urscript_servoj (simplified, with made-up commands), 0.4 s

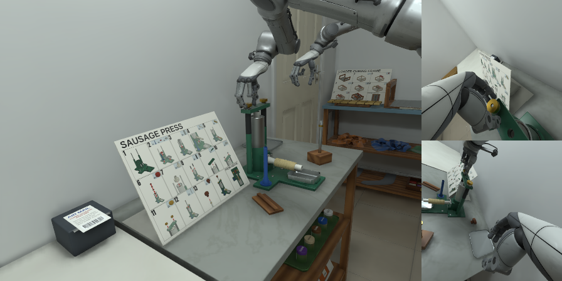R joints 109 91 -112 110 118 -39 -17, 614 -384 1053, 0 0 -100, 71 70 0, 45, tips 14 20 134, 25 81 135, 7 81 135, -11 43 71. L joints 112 30 -103 95 102 -98 160, 644 57 1030, 0 -1 -100, -17 -99 1, 38, tips 14 -24 134, 26 -78 135, 7 -78 136, -11 -44 71. Torso joints 693. Base. Camera 109 899 1202, 63 -72 -30, -77 -64 -7
right: servoj([1.9054, 1.5799, -1.9490, 1.9254, 2.0665, -0.6878, -0.2976])
right: rq_move(145)
right: set_thumb([0.014, 0.020, 0.134])
right: set_index([0.025, 0.081, 0.135])
right: set_middle([0.007, 0.081, 0.135])
right: set_ring([-0.011, 0.043, 0.071])
left: servoj([1.9618, 0.5163, -1.7995, 1.6521, 1.7747, -1.7037, 2.7842])
left: rq_move(162)
left: set_thumb([0.014, -0.024, 0.134])
left: set_index([0.026, -0.078, 0.135])
left: set_middle([0.007, -0.078, 0.136])
left: set_ring([-0.011, -0.044, 0.071])
set_torso([0.693])
set_base([0.000, 0.000, 0.0000])

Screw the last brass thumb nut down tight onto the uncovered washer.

right: servoj([1.9048, 1.5800, -1.9482, 1.9242, 2.0687, -0.6883, -0.2994])
right: rq_move(146)
right: set_index([0.026, 0.081, 0.135])
right: set_ring([-0.011, 0.043, 0.072])
left: servoj([1.9713, 0.5035, -1.8109, 1.6373, 1.7913, -1.7137, 2.7949])
left: rq_move(167)
left: set_thumb([0.014, -0.025, 0.134])
left: set_index([0.026, -0.076, 0.135])
left: set_middle([0.007, -0.075, 0.136])
left: set_ring([-0.011, -0.043, 0.071])
set_base([0.000, 0.000, -0.0004])
